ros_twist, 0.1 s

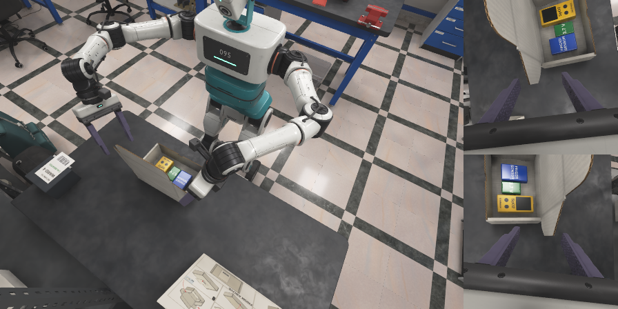R 612 -162 173, 22 37 -90, 97 -16 17, 83. L 621 167 176, 16 -37 -92, -98 2 -18, 83. Base. Camera 809 375 847, -48 -22 -85, -50 86 6

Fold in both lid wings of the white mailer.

right_twist: {linear: {x: 0.013, y: 0.016, z: -0.038}, angular: {x: 0.00, y: 0.01, z: 0.04}}
right_gripper: {position: 0.043}
left_twist: {linear: {x: 0.006, y: -0.014, z: -0.035}, angular: {x: 0.02, y: 0.01, z: 0.03}}
left_gripper: {position: 0.043}
cmd_vel: {linear: {x: 0.000, y: 0.000}, angular: {z: 0.00}}
